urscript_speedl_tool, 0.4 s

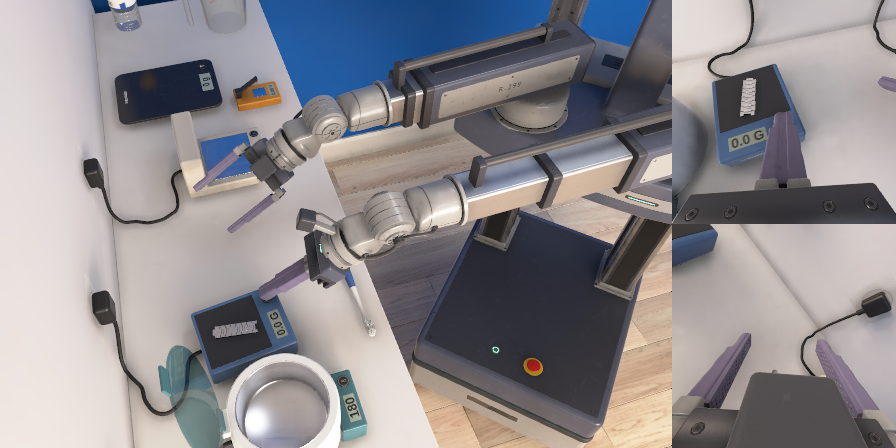R -207 801 673, -78 54 -31, -62 -57 54, 80. L -112 820 513, -77 62 -12, -15 0 99, 0. Camera 1681, 0 78 62, 100 1 0

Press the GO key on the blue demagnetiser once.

speedl(in_tool([0.000, 0.000, 0.000, 0.00, 0.00, 0.00]), a=5) # right
rq_move(0) # right
speedl(in_tool([-0.011, 0.001, 0.008, -0.01, -0.08, -0.01]), a=5) # left
rq_move(255) # left
